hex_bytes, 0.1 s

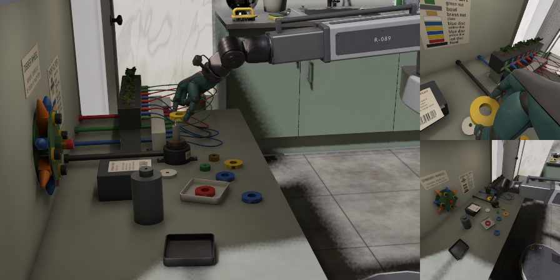R -93 499 1637, -35 90 -26, -57 2 82, 25, tips 15 15 122, 15 77 123, 7 33 70, -8 29 64, -17 31 56. Camera 1486, -1 33 94, 100 2 0

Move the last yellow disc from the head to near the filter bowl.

8366CE8C5800800800E42800800800800800800800800800800800800800800800
